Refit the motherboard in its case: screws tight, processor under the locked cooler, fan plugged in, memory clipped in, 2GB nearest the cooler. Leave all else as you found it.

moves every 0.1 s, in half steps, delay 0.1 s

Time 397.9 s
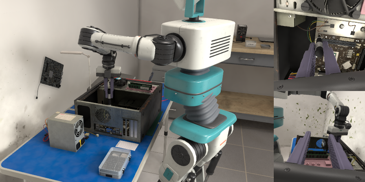C522 R527596647451499413413500549043e615571661 L461649594500600501600500494017e450554525

hold
hold
hold
hold
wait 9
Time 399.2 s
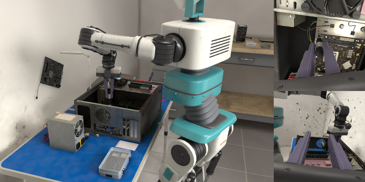C522 R527596647451499413413500549043e615571661 L461649594500600501600500494017e450554525

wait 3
L499498498
L499488498
L500464500
L500438500500498500500
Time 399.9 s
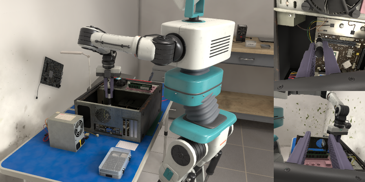C522 R527596647451499413413500549043e615571661 L461648594500600501600500493017e450553524

L499414498500484500500
L499400498498470499500
L505392496498458499500
R497502497 L513392496498452499500
